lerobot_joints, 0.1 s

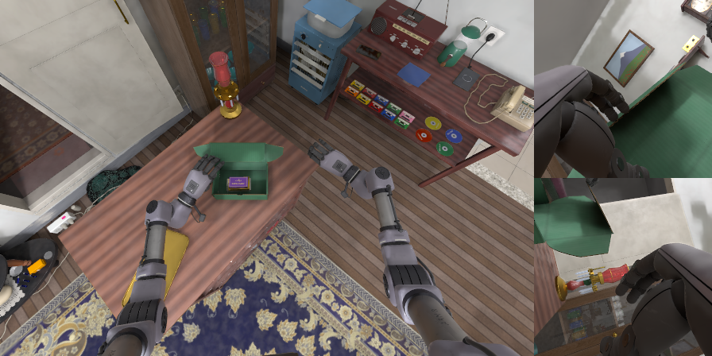R joints 11 19 71 110 -49 -137, 592 -238 172, 83 23 -50, 12 81 57, 50, tips 15 14 124, 23 79 125, 5 79 125, -14 79 122, -35 80 109. L joints 7 12 71 125 -47 -127, 560 154 171, 75 -45 -48, -28 44 -85, 65, tips 15 -6 124, 24 -87 126, 5 -86 126, -14 -87 122, -37 -87 110. Torso joints 688. Base. Camera 216 -5 925, 36 -3 -93, -9 -100 0
{"right_j1.pos": 11.2, "right_j2.pos": 19.2, "right_j3.pos": 71.2, "right_j4.pos": 110.3, "right_j5.pos": -48.5, "right_j6.pos": -136.7, "right_grip.pos": 52, "right_thumb_x.pos": 15.2, "right_thumb_y.pos": 14.4, "right_thumb_z.pos": 124.1, "right_index_x.pos": 23.4, "right_index_y.pos": 79.0, "right_index_z.pos": 125.3, "right_middle_x.pos": 5.0, "right_middle_y.pos": 79.2, "right_middle_z.pos": 125.1, "right_ring_x.pos": -13.7, "right_ring_y.pos": 79.4, "right_ring_z.pos": 121.8, "right_little_x.pos": -35.0, "right_little_y.pos": 80.2, "right_little_z.pos": 109.2, "left_j1.pos": 6.7, "left_j2.pos": 12.3, "left_j3.pos": 70.5, "left_j4.pos": 124.9, "left_j5.pos": -47.4, "left_j6.pos": -126.6, "left_grip.pos": 68, "left_thumb_x.pos": 15.0, "left_thumb_y.pos": -6.4, "left_thumb_z.pos": 124.3, "left_index_x.pos": 24.1, "left_index_y.pos": -86.7, "left_index_z.pos": 125.5, "left_middle_x.pos": 5.0, "left_middle_y.pos": -86.3, "left_middle_z.pos": 125.6, "left_ring_x.pos": -14.4, "left_ring_y.pos": -87.3, "left_ring_z.pos": 121.9, "left_little_x.pos": -36.5, "left_little_y.pos": -87.3, "left_little_z.pos": 109.5, "t1.pos": 687.6, "forward.pos": 0.0, "left.pos": 0.0, "turn_left.pos": 0.0}

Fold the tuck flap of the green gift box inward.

{"right_j1.pos": 11.1, "right_j2.pos": 19.1, "right_j3.pos": 71.2, "right_j4.pos": 110.3, "right_j5.pos": -48.4, "right_j6.pos": -136.7, "right_grip.pos": 52, "right_thumb_x.pos": 15.3, "right_thumb_y.pos": 14.3, "right_thumb_z.pos": 124.0, "right_index_x.pos": 23.3, "right_index_y.pos": 79.1, "right_index_z.pos": 125.2, "right_middle_x.pos": 5.0, "right_middle_y.pos": 79.6, "right_middle_z.pos": 125.4, "right_ring_x.pos": -14.0, "right_ring_y.pos": 79.2, "right_ring_z.pos": 121.8, "right_little_x.pos": -35.1, "right_little_y.pos": 80.2, "right_little_z.pos": 109.2, "left_j1.pos": 3.3, "left_j2.pos": 14.5, "left_j3.pos": 84.0, "left_j4.pos": 113.7, "left_j5.pos": -42.0, "left_j6.pos": -109.2, "left_grip.pos": 67, "left_thumb_x.pos": 15.2, "left_thumb_y.pos": -6.6, "left_thumb_z.pos": 124.3, "left_index_x.pos": 23.8, "left_index_y.pos": -85.9, "left_index_z.pos": 125.2, "left_middle_x.pos": 5.0, "left_middle_y.pos": -85.9, "left_middle_z.pos": 125.8, "left_ring_x.pos": -14.4, "left_ring_y.pos": -87.4, "left_ring_z.pos": 121.9, "left_little_x.pos": -36.4, "left_little_y.pos": -87.3, "left_little_z.pos": 109.5, "t1.pos": 687.6, "forward.pos": 0.1, "left.pos": -0.1, "turn_left.pos": 0.0}
